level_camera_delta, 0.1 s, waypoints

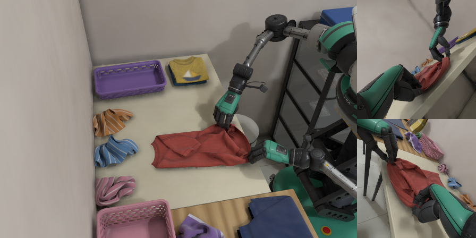R 200 988 992, -2 100 -4, -57 -5 -82, 0, tips 16 43 121, 21 59 125, 4 58 124, -13 56 122, -28 58 110. L 274 982 825, -67 72 21, 69 70 -21, 0, tips 15 -39 125, 20 -51 126, 4 -48 126, -13 -47 122, -27 -49 109. Base. Camera 1772, 0 69 72, 100 0 0

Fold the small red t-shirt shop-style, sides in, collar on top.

R502490503500500500499t500508497i499492497m500497500r500499500l500499500 L500499500500500500501t502480493i499511496m501506497r500499500l500499499 B500500500
